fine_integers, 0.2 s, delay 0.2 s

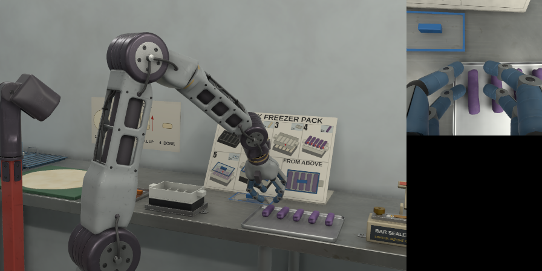R 820 -234 62, 60 -8 -80, 0 -100 10, 26, tips 18 -21 147, 18 20 146, -18 20 146, -18 -21 146. Base. Camera -554 -595 432, 91 38 -14, 39 -92 3
82017,-23424,6168,28963,445,9555,2554,1842,-2114,14653,1842,2040,14638,-1842,2035,14622,-1842,-2073,14646,0,0,0

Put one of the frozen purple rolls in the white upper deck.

81895,-23336,3803,29005,717,9572,2561,1842,-2110,14657,1842,2075,14648,-1842,2070,14632,-1842,-2069,14620,2,24,0
